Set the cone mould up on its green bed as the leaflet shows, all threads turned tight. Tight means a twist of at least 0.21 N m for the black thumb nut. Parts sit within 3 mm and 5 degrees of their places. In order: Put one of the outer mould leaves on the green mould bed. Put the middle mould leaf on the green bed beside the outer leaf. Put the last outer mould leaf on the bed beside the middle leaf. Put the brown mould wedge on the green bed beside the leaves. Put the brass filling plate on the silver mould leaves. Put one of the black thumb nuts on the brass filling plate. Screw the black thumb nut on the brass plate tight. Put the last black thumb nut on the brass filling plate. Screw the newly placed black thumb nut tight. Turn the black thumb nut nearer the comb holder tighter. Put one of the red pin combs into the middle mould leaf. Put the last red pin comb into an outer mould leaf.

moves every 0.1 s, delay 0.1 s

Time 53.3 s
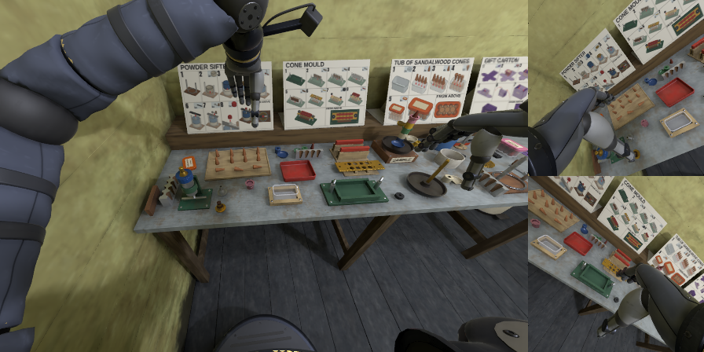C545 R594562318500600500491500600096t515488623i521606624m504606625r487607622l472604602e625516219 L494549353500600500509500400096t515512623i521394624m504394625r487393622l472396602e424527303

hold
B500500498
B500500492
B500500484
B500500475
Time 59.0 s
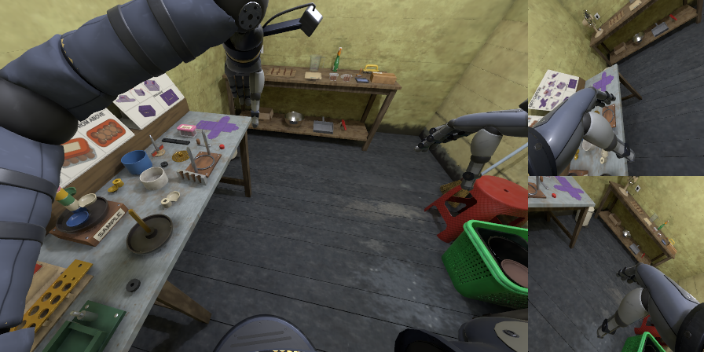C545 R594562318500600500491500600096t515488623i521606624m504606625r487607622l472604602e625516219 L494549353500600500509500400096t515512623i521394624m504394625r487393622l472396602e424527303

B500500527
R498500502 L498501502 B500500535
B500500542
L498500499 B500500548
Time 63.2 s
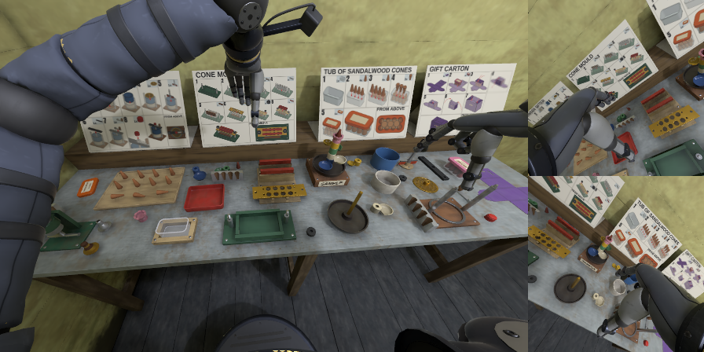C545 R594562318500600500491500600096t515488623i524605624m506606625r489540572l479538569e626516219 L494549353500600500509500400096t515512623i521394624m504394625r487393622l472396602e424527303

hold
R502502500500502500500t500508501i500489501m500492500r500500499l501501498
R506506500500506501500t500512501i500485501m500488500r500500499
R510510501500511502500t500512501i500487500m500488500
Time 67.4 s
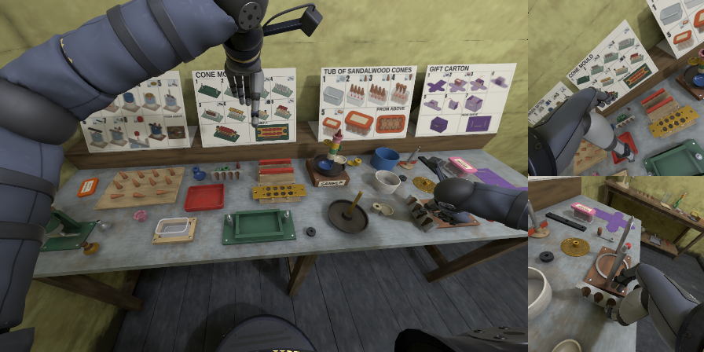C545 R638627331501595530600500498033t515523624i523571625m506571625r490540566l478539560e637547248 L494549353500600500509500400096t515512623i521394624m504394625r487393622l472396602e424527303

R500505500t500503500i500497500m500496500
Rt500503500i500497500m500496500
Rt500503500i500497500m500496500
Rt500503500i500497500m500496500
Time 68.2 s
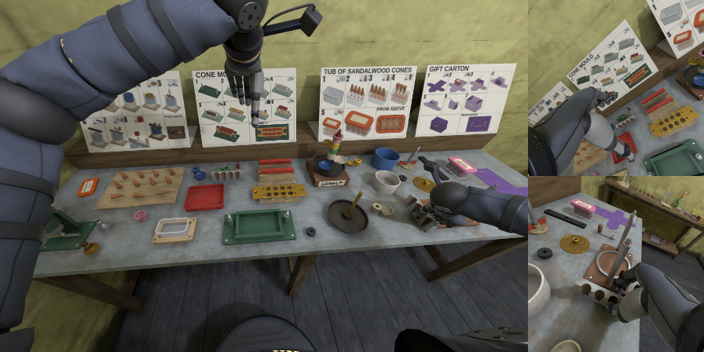C545 R638629331501595530600499498017t516530624i523563625m506560625r490540566l478539560e637549249 L494549353500600500509500400096t515512623i521394624m504394625r487393622l472396602e424527303

Rt499504500m500496500
Ri500496500m500496500
Rt500504500i500496500m500501500
Rt500504500i500496500
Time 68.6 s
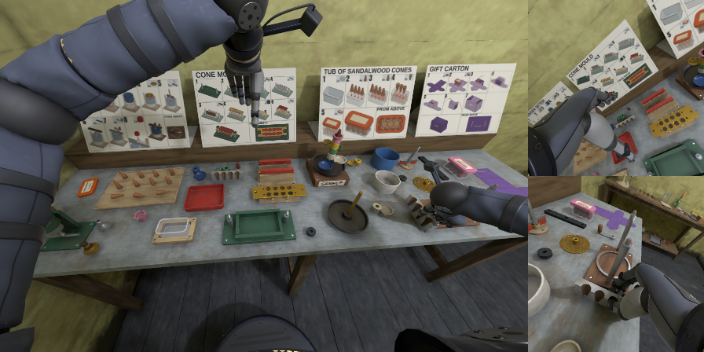C545 R638629331501595530600499498008t515534624i523559625m506556625r490540566l478539560e637549249 L494549353500600500509500400096t515512623i521394624m504394625r487393622l472396602e424527303

Rt500504500i500496500
Rt500501500i500500499m500499500 Lr500502500
Rt501504498i500499499m500497499r500500498l501500498 Li501500500m501500500r500520501l501508504
Rr500500497l501500497 Li502500500r501551487l503537506
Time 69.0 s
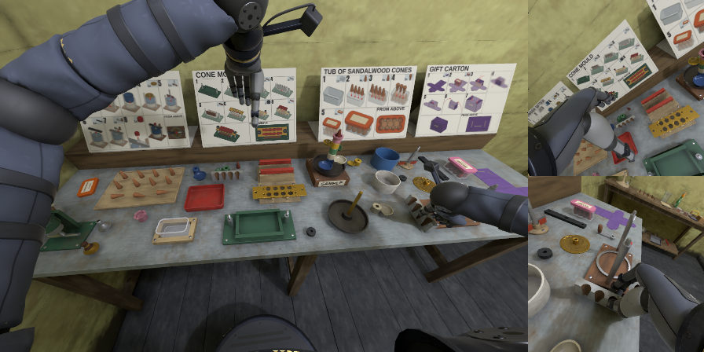C545 R638629331501595530600499498006t515536625i524557626m506558625r490540566l478539560e637549249 L494549353500600500509500400096t515512623i521394624m504394625r487394622l472396602e424527303

Rt500505499i499497500m500497500 Li502500500m502500500r502562458l507561486
Rt500504499m500497499r500500497l500500498 Lr502542447l506553460
Rl500501498 Lr502515462l505527456
Rm500498499r500501498 Lr501501486l501504474
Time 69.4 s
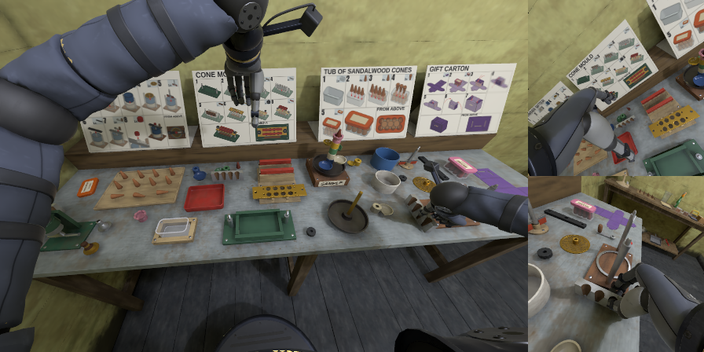C545 R638629331501595530600499498005t515536624i523556626m506556625r490540563l479539557e637549249 L494549353500600500509500400096t515512623i523394624m506394625r489459584l478457589e424527303

Ri500498499 Ll500500491
Rt501509497i500496498m500496498 Lr500500498
Rt502520493i499490496m499491496r500501499l500500499 Ll500500498
R499499500t504530487i497485494m499486493r500501498l500501498 Lr500500498l500500498
R500498500t504530486m499486493r500500497 Lr500500498
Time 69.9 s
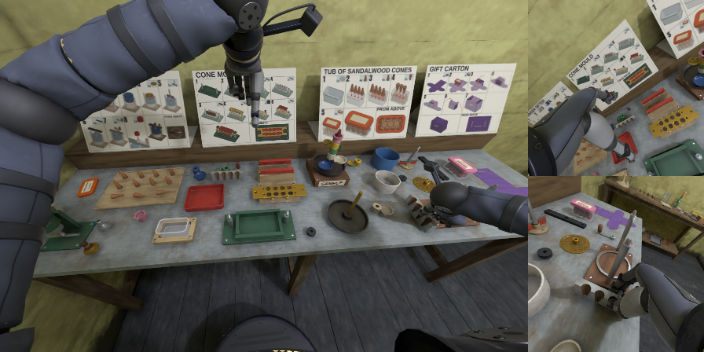C545 R638629331501595530600499498003t515537624i524556625m506556625r490541561l479540555e637549249 L494549353500600500509500400096t515512623i523394624m506394625r490460568l479462562e424527303

R500497500r500500497l500501498 Ll500500498
R499496500i497485493l500501498
R498495500m499486492r500501498l500501498
R499495500
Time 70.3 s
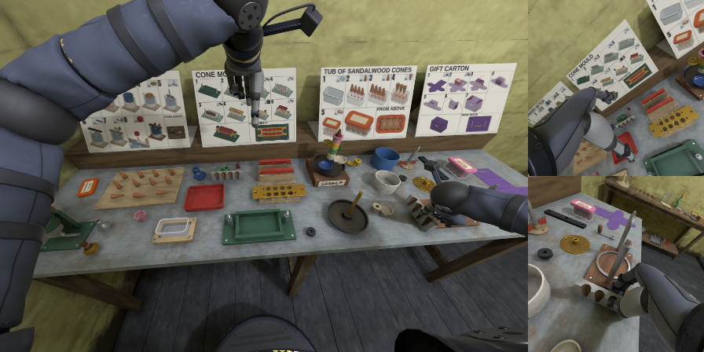C545 R638629331501595530600500498002t515538624i524555625m506555625r490541558l478541553e637549248 L494549353500600500509500400096t515512623i523394624m506394625r490460566l479461560e424527303

R500496499
R500497499r499501499l500500499
hold
hold
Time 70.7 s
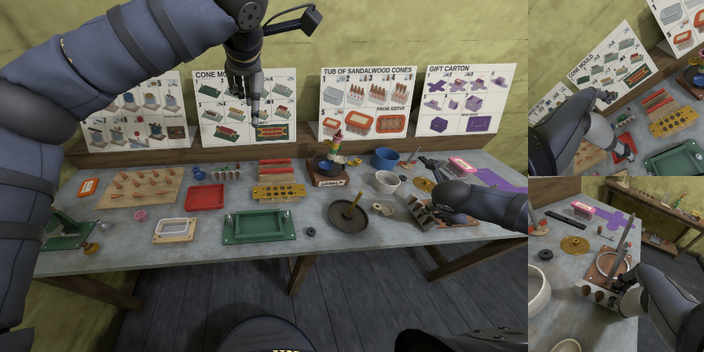C545 R638627330501595530600499498002t515538624i524555625m504555625r490542557l478542551e637548248 L494549353500600500509500400096t515512623i523394624m506394625r490460566l479461560e424527303

R496491499 L491501499t500496501i500507501m500504500
R491482498 L482503498t500488501i500515501m500512500
R485473499 L472505498i501514501m500512500
R479468501500499500500 L464506497t500487500i501511500m500512500
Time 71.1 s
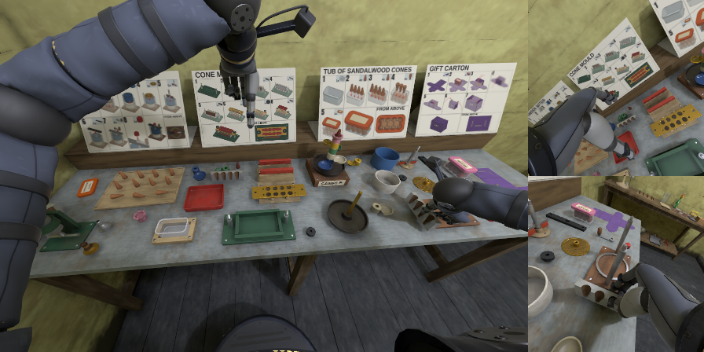C545 R636624330501595530600500498002t515538624i524555625m504555625r490543556l478542551e636546248 L491549353500600500509500400092t515507624i523403626m506399625r490460566l479461560e420527302

R473465504500495500500e499494500 L456508497t500488500i500511500m500512500
R469465507500490500500e499498501 L452509497t500488500i500504500m500512500
R467467510499486500500e500503502 L449509496500497500500t500494500i500504500m500505500
R466469512500483500500 L448509496500492500500t500499500i500501500
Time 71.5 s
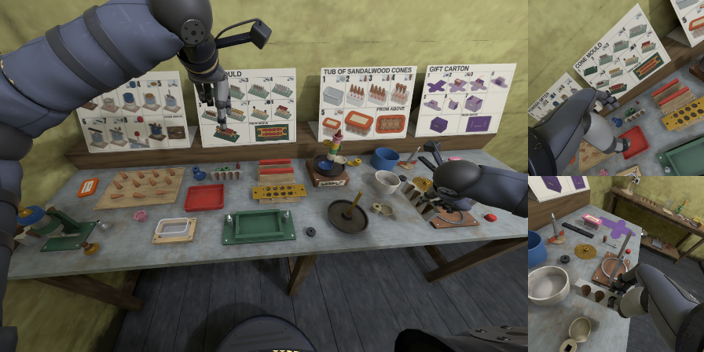C545 R625610332499595530600499505002t515538624i524555625m504555625r490543556l478542551e636544247 L473553352500600500509500400061t515491624i524416626m506415625r490460566l479461560e405532297

R466470513500481500500 L448509497499488501500t500493500i500506500m500503500r500499499l500499499
R465471514500480500500 L448510497499485502500t500498500i500502500m500502500r500499500l500499500
R463474513500481500500 L448510496500484502500t500490499i500504499m500506499r500500499l500500499
R462477511500481500500 L448509497500483501500t500502500i500499500m501500500r500500501l501500500
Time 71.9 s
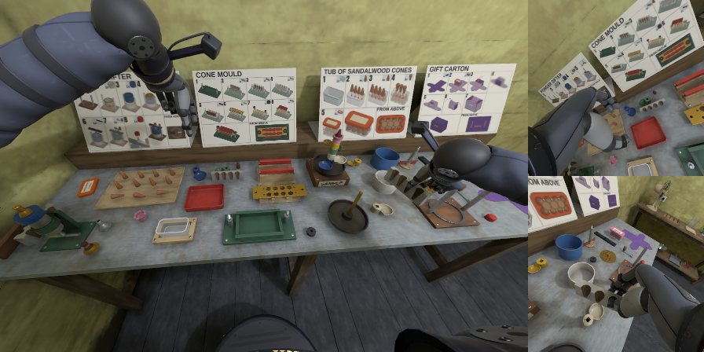C545 R611597337492596528595499531002t515538624i524555625m504555625r490543556l478542551e637551250 L451557350499600500525500403052t515486624i524420626m506418625r490460566l478461559e391536289

R459480510500481500500 L448509497499483501500m500499500
R456484508500481500500 L448510497499483501500
R453489506500481500500 L447510496499483501500i500499500
R453492505500481499500t503528487i496484493e485515530 L448509496499483501500
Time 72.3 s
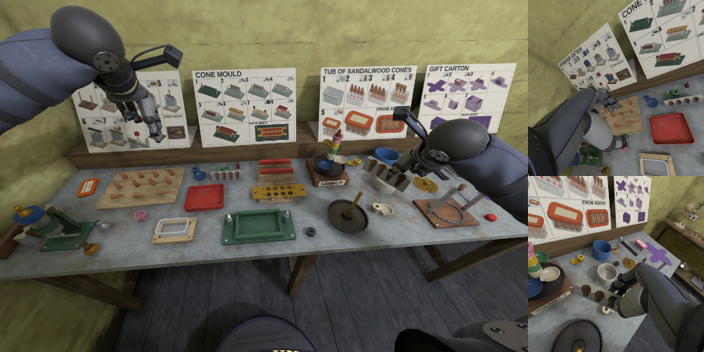C545 R593589341484596524583499556002t515538624i524555625m504555625r490543556l478542551e632573262 L429561349498600499548500412053t515487624i524419626m506419625r490460566l479461559e381539280

R454495504500481500500e487506526 L448509496499484502500
R454497503500481500500e487505524 L448509497499484502500
R453498501500481500500e484508525 L448509497500483501500
R453499501500481500500 L448510496500483501500
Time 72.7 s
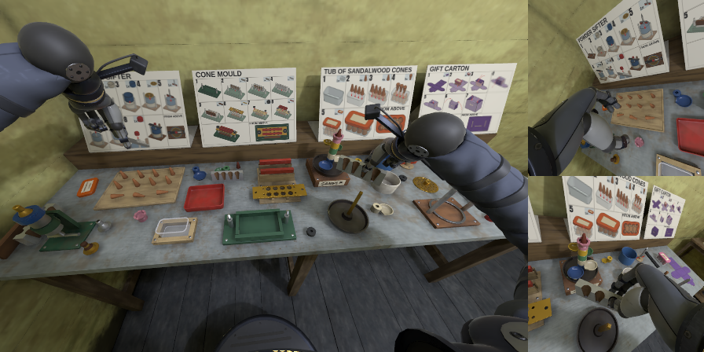C545 R573587343480596518563499577002t514538624i523555625m504555625r490543556l478542551e626578274 L406565348497600497568500427054t515487624i524419626m506418625r490460566l479461559e375542272

R453502499500481500500 L448510496499484501500
R453504497500481500500 L448510496499484501500
R454506495500481500500 L449511496499483501500
R455509493500481500500 L449512495499483501500
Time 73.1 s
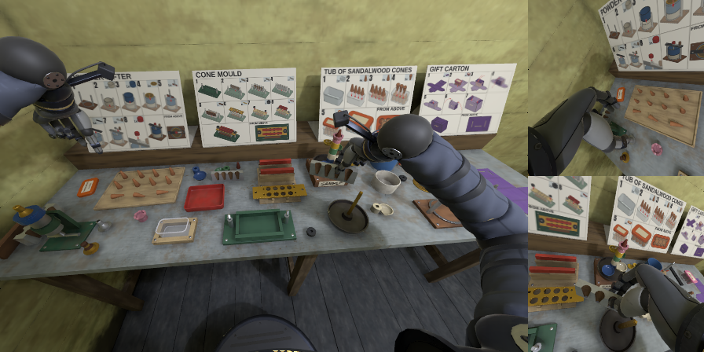C545 R552588343476596512539498592002t514538624i523555625m504555625r490543556l478542551e617583285 L384569347497600495584500446054t515487624i524419626m506418625r490460566l479461559e371545266

R456511491500481500500 L450515494499484501500
R456512490500481500500 L451517492499484501500
R457513490500481500500 L452520491499483501500
R456514489500483500500 L453522490499483501500
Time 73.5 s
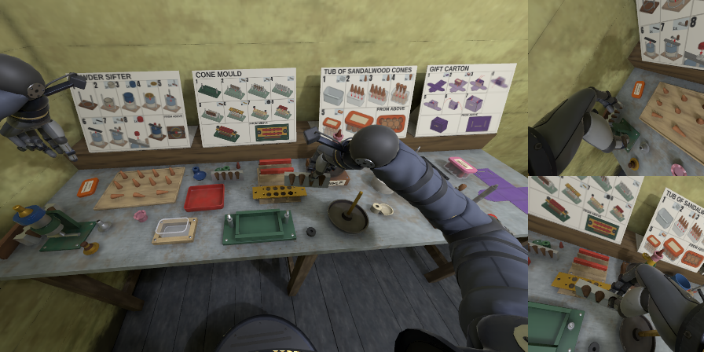C545 R533592339475597504512499599002t514538624i523555625m504555625r490543556l478542551e609588292 L362575344498600493595499468054t515487624i524419626m506418625r490460566l479461559e369547263

R455516488500488500500 L455525488499484501500
R453517488500494501500 L457526487500484501500
R454521488500498501500 L458529485500483500500
R458526489e468516508 L460531484499484500500
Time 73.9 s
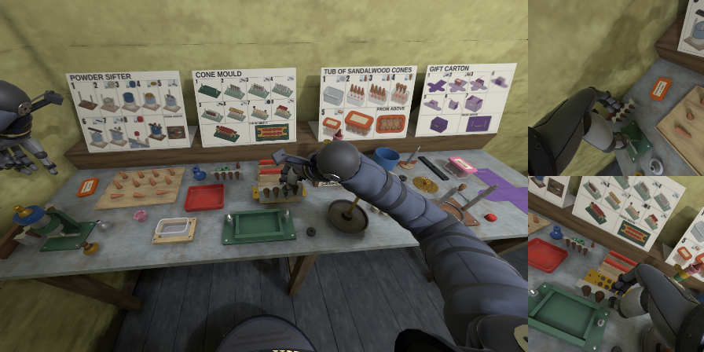C545 R514599335475597500493499600002t514538624i523555625m504555625r490543556l478542551e596594298 L343586339500600491600500492054t515487624i524419626m506418625r490460566l479461559e368551261

R470531492e480515500 L462531485499489501500
R482532495e490516494 L466529485500495501500
R492528497e498514491 L471525486500498501500
R497521498e503509491 L476521488
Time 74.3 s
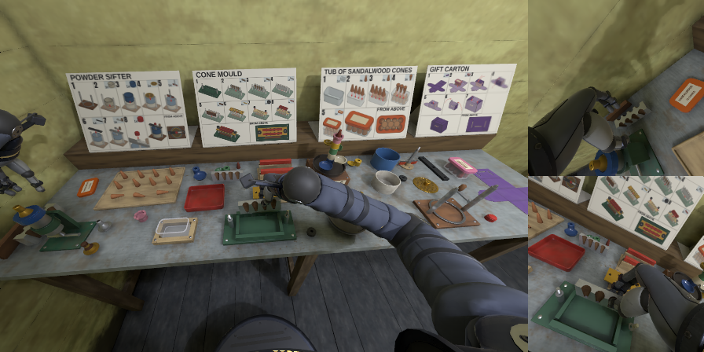C545 R500612331474597500493499600002t514538624i523555625m504555625r490543556l478542551e587601299 L326599333501599490600500509054t515487624i524419626m506418625r490460566l479461559e367554260

R500512499 L482516492
L487511494
L493505497
hold
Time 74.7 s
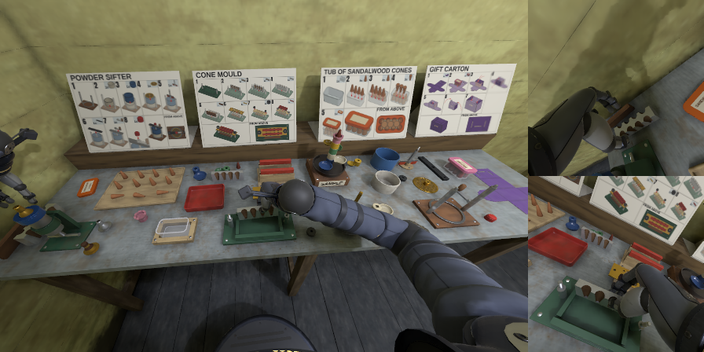C545 R499619331474597500493499600002t514538624i523555625m504555625r490543556l478542551e588604296 L318607329501599490600500509054t515487624i524419626m506418625r490460566l479461559e367557259

hold
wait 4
L500499499
hold
hold
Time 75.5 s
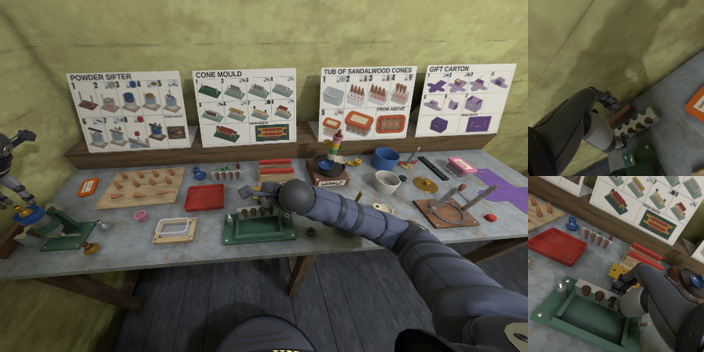C545 R499618331474597500493498600002t514538624i523555625m504555625r490543556l478542551e588604296 L317607329501599490600500509054t515487624i524419626m506418625r490460566l479461559e366557258

hold
R500500500
R501502501499500501500
R501504501
R501504501500500501500
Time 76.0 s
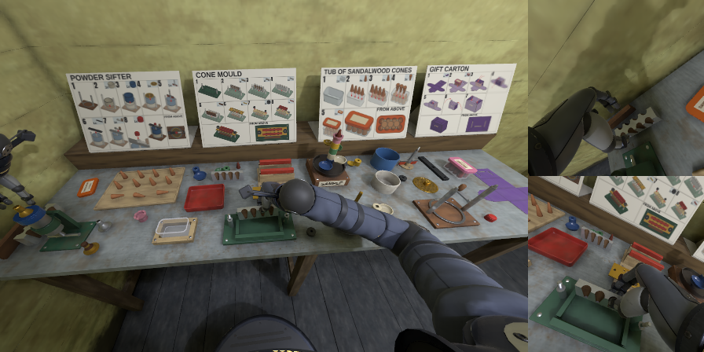C545 R499619331473596499493499600002t514538624i523555625m504555625r490543556l478542551e588604296 L317607329501599490600500509054t515487624i524419626m506418625r490460566l479461559e366557258

R500505501t503528487i497483492
R499505501
R498505501
R498504501
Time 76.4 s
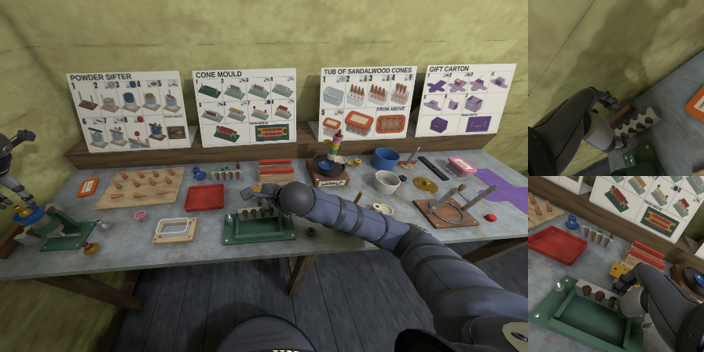C545 R499622332473596499493499600002t513538624i521555625m504555625r490543556l478542551e588605295 L317607329501599490600500509054t515487624i524419626m506418625r490460566l479461559e366557258

R499504501
R501504501500500501500
R502504501500500503500
R503505501500500504500
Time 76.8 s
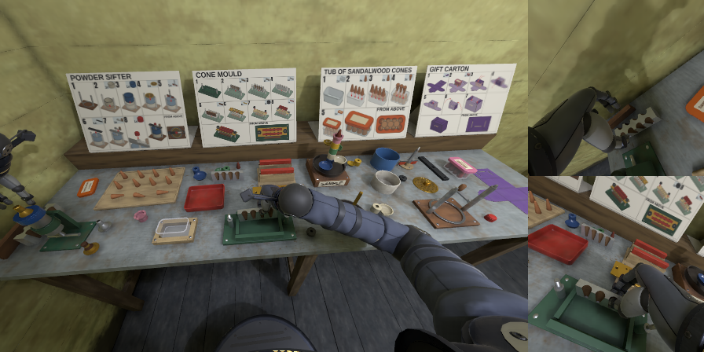C545 R499624332472596499493499600002t513538624i521555625m504555625r490543556l478542551e589606294 L317607329501599490600500509054t515487624i524419626m506418625r490460566l479461559e366557258

R503505500499500505500
R503504500500500505500
R502503500500500503500
hold
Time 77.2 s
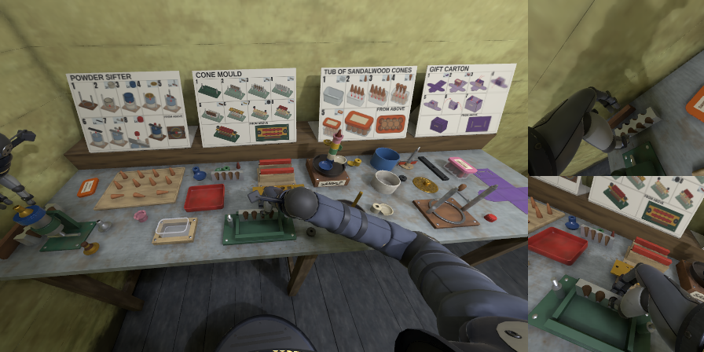C545 R499626333466594499493499600002t513538624i521555625m504555625r490543556l478542551e592607290 L317607329501599490600500509054t515487624i524419626m506418625r490460566l479461559e366557258

hold
R500500500t502525489i499484493m501487493 L499509499
R500499500t501512496i500493498m501494498 L498517497501501500500
Rt500499500i500501500m500501500 L497524496
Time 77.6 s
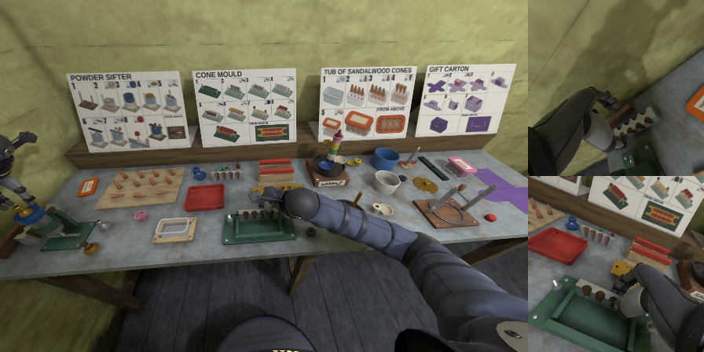C545 R499626333466594499493499600002t513538624i520555625m504555625r490543556l478542551e593607290 L317610329501599490600500509054t515487624i524419626m506418625r490460566l479461559e366557258

R500498500t500498500i500502500m499502500 L497526496501501499500
R500495500t500498500i499503500m499503500 L497523496501501499500
R500492500t500497500i499504500m499503500 L497517497501501500500
R501487500t501491500i501509500m500509500r500499502l500499501 L499509498
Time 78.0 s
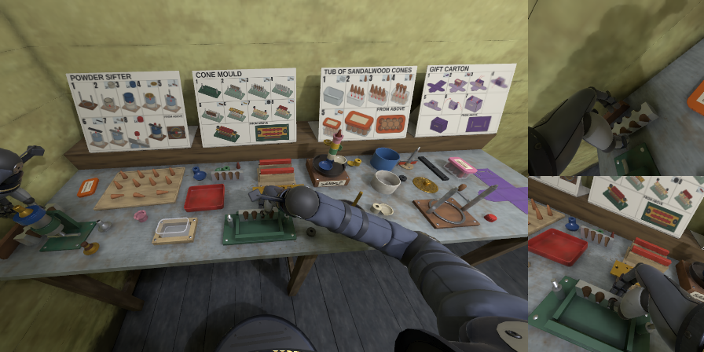C545 R499624333466594499493499600008t513535624i520558625m504558625r490543556l478542551e592607290 L316620327501600491600499508054t515487624i524419626m506418625r490460566l479461559e366560257

R502482500t501491500i502509500m502509500r500500504l501498505 L500503499
R506475502t501493500i503507500m502507500r500499504l501499504
R512471504500500499500t501497500m502503500r500498506l501498504
R524471508500500496500r500498505l501498503e514478509
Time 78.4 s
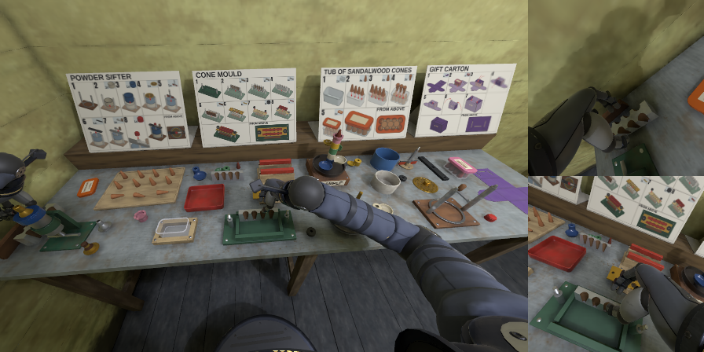C545 R501616333466594499493499600026t514526624i522568625m505567625r490542560l478540555e592605293 L315621327501600492600499507054t515487624i524419626m506418625r490460566l479461559e366561256

R534475512500500494500i501500500m501501500r500499504l501499503e522474505
R542481515500500492500i501500500
R546487516500500492500r500500502l500500502
R547491517500500492500 L500500500
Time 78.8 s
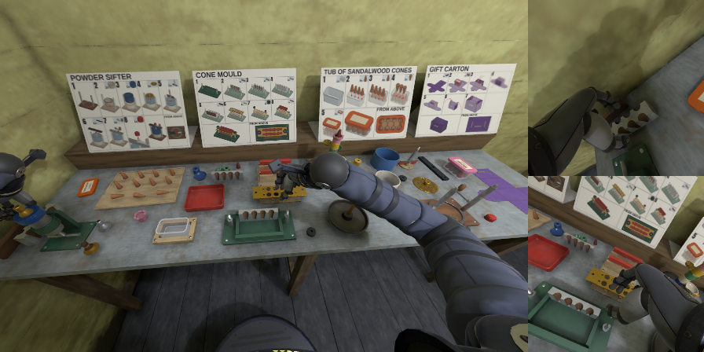C545 R517606338475597499493499600027t515526624i524568625m506568625r490540565l479539558e600595295 L315621327501600492600500507054t515487624i524419626m506418625r490460566l479461559e366561256

R547492517501500492500l500500501
R547492516501499492500
R547492515500500492500
R548493514500500492500
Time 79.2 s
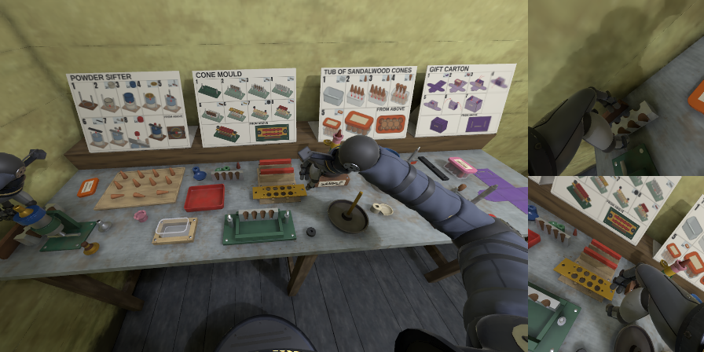C545 R537603345486599499492499600027t515526624i524568625m506568625r490540566l479539559e612587289 L315621327501600492600499507054t515487624i524419626m506418625r490460566l479461559e366561256

R548493513501500492500
R549492511501500492500
R549493510500500493500
R550493509500500496500
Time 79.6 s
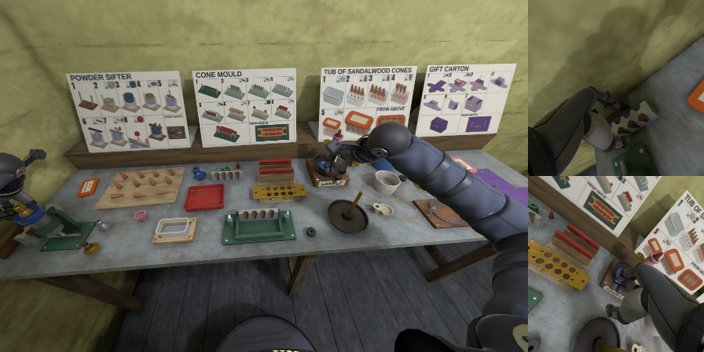C545 R559600350498600500492500600027t515526624i524568625m506568625r490540566l479539559e622580281 L315621327501600492600499507054t515487624i524419626m506418625r490460566l479461559e366561256

R550493508
R549493507
R546493506
R540494505
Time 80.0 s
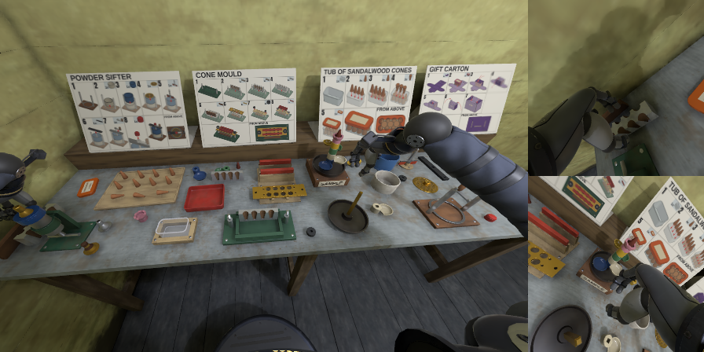C545 R580597354500600500492500600027t515526624i524568625m506568625r490540566l479539559e629572270 L315621327501600492600499507054t515487624i524419626m506418625r490460566l479461559e366561256

R533495505
R524497504
R517498502
R509499501
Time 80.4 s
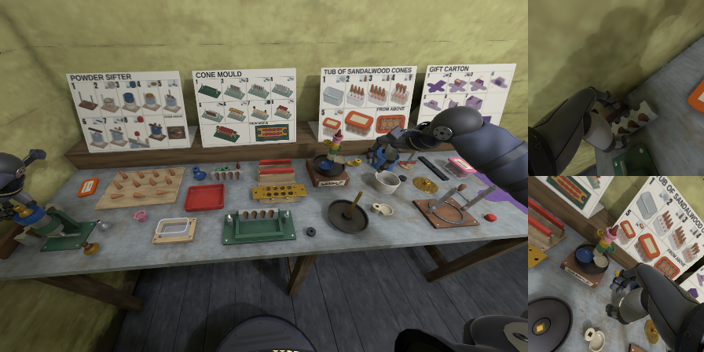C545 R592595355500600500492500600027t515526624i524568625m506568625r490540566l479539559e633567264 L315621327501600492600500507054t515487624i524419626m506418625r490460566l479461559e366561256

R503499500
hold
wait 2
L500504500t500495500i500504500m500504500
L500509500i500505500m500505500
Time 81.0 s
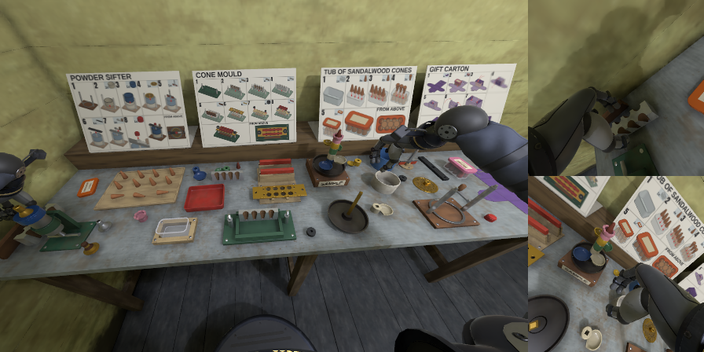C545 R594595355500600500492500600027t515526624i524568625m506568625r490540566l479539559e633566263 L315621327501600492600500507054t515487624i524419626m506418625r490460566l479461559e366561256

L500513500t500495500i500505500m500505500
L500514499t500496500i500505500m500505500
L500511499t500496500i500506500m500505500
R500500500 L500508500t500496500i500506500m500505500
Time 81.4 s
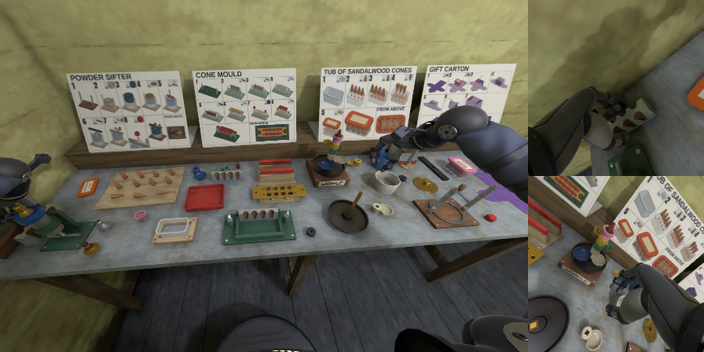C545 R594595355500600500492500600027t515526624i524568625m506568625r490540566l479539559e633566263 L315626327501600492600500507043t515482624i524425626m506424625r490460566l479461559e366563257

Lt500496500i500506500m500505500
Lt500496500i500506500m500505500
Lt500496500i500506500m500505500
Lt500496500i500506500m500505500
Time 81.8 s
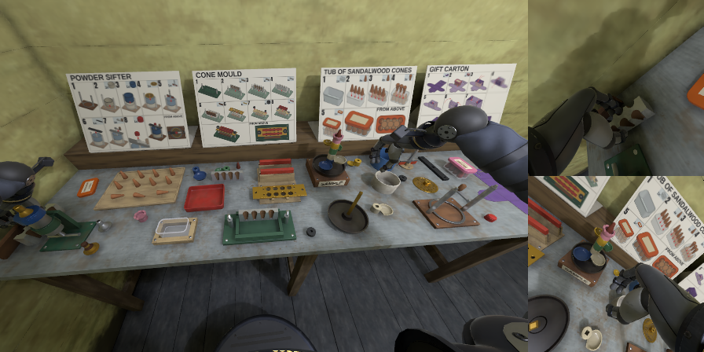C545 R594595355500600500492500600027t515526624i524568625m506568625r490540566l479539559e633566263 L315628327501600492600500507031t515477624i524432626m506431625r490460566l479461559e366563257

Lt499496500i500501499m500505500
Lt499495500m500505500
Lt500499500i499504500m500501500
Lt501489497i499510499m500505498r500500498l500500499
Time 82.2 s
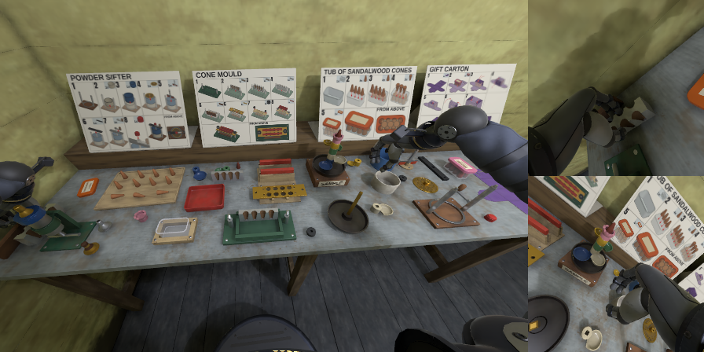C545 R594595355500600500492500600027t515526624i524568625m506568625r490540566l479539559e633566263 L315628327501600492600500507025t515474625i524434625m506435626r490460566l479461559e366563257

Lt502481494i498513497m500509496r500500497l500500497
Lt502478492i498513495m500510495
Lt502477493i498514496m500511496r500500497l501500497
Li498514496r500500497
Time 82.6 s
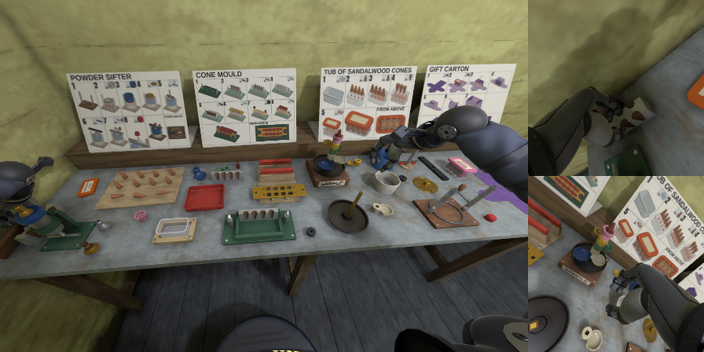C545 R594595355500600500492500600027t515526624i524568625m506568625r490540566l479539559e633566263 L315628327501600492600500507021t515473624i524436626m506437625r490460564l479461557e366563257

L500499500t502477493l501499498
L500493501t502476492i497514495m500511495r500500497l500500498
L500485502t503476492l500500498
L501474506t503475491m499514493r500500497l500500498
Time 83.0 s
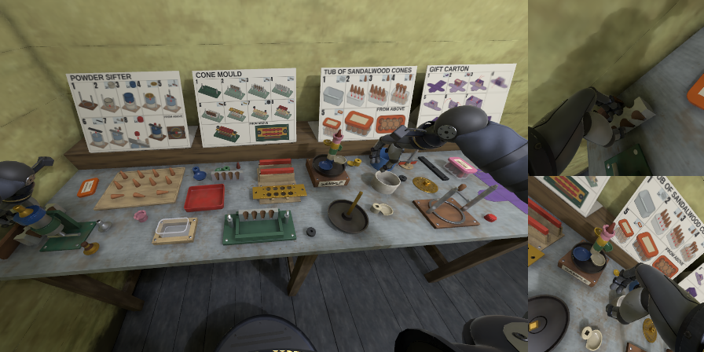C545 R594595355500600500492500600027t515526624i524568625m506568625r490540566l479539559e633566263 L315628327501600492600500507018t515471624i525440625m506436626r491460561l479460554e366563257

L503465510t503472489i497512495m499516492l500499498
L506460519t503470488i496514495r499499498
L508458527500501501500m500517492l500499499
L515460533500507501500t503473489
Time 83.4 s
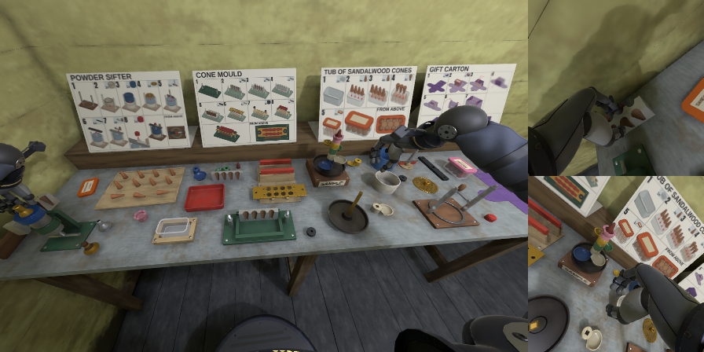C545 R594595356500600500492500600027t515526624i524568625m506568625r490540566l479539559e634566263 L316615332501600492600500507017t516470624i524440625m505436626r490460558l479460552e368560261

L522463533500513500500r500499499l500499499
L533469528499516500500
L543476521499517500500
L551483514499518500500m501518491r500499499
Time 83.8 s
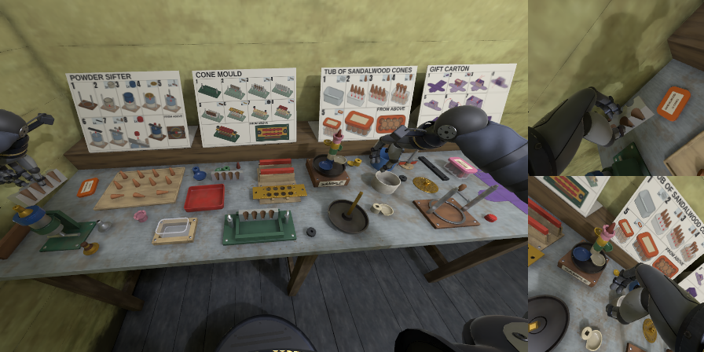C545 R594595355500600500492500600027t515526624i524568625m506568625r490540566l479539559e633566262 L326600345499600491600500491016t516469623i524440625m504436626r490459557l478458551e371555268

L554488509499517500500
L555491505500517500500e495496489
L555493502500517500500e496495491
Re501497499 L555495498499517500500
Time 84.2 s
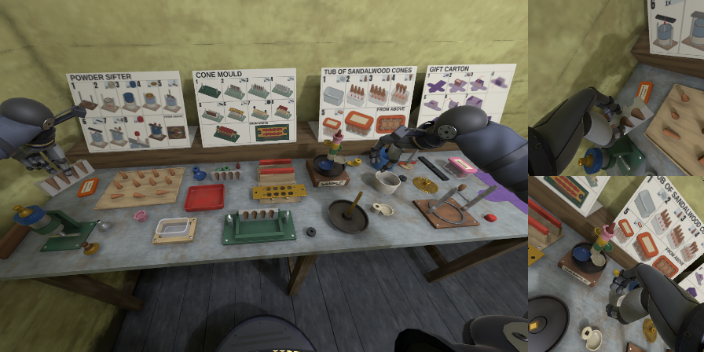C545 R594595355500600500492500600027t515526624i524568625m506568625r490540566l479539559e634566262 L348595349496599491594500466016t516469623i524440626m504436626r490458556l478458551e369553264

L556497495499517500500
L556498492499517500500t502474490i498515494r500499500
L555501489499517499500
L554501488499516499500
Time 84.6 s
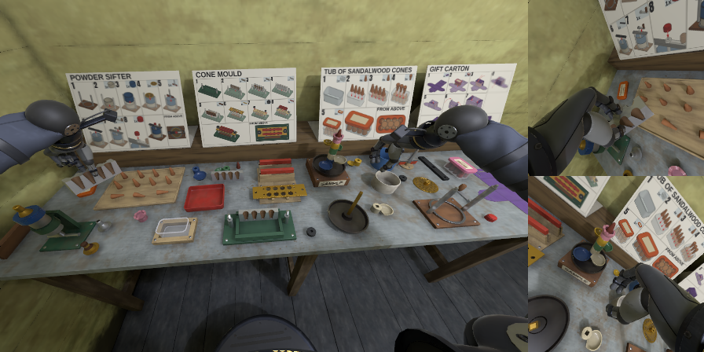C545 R594595355500600500492500600027t515526624i524568625m506568625r490540566l479539559e634565262 L371593348493599491582501443016t515469623i524440625m504436626r490458556l478458551e368552261

L554501487499516500500
L555502487499517500500t503472489i496517493m501514493
L555502488499517500500
L555502488499517500500
